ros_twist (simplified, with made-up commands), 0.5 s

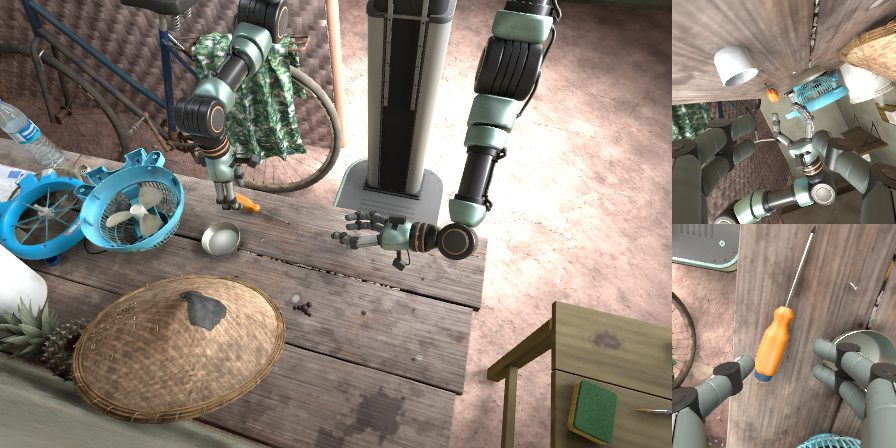R 412 -298 776, 1 1 -100, 98 22 1, 50, tips 0 -34 146, 12 33 146, -12 33 146. L 450 -18 784, -4 -97 -26, 86 -16 49, 50, tips 0 34 146, 12 -33 146, -12 -33 147. Camera 856 131 1497, -49 -21 -85, -28 96 -7

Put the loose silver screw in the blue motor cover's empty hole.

right_twist: {linear: {x: -0.021, y: -0.045, z: -0.054}, angular: {x: -0.01, y: 0.01, z: -0.66}}
right_gripper: {position: 0.050}
right_thumb: {thumb_x: 0.000, thumb_y: 0.000, thumb_z: 0.000}
right_index: {index_x: 0.000, index_y: 0.000, index_z: 0.000}
right_middle: {middle_x: 0.000, middle_y: 0.000, middle_z: 0.000}
left_twist: {linear: {x: 0.000, y: 0.000, z: 0.000}, angular: {x: 0.00, y: 0.00, z: 0.00}}
left_gripper: {position: 0.050}
left_thumb: {thumb_x: 0.000, thumb_y: 0.000, thumb_z: 0.000}
left_index: {index_x: 0.000, index_y: 0.000, index_z: 0.000}
left_middle: {middle_x: 0.000, middle_y: 0.000, middle_z: 0.000}
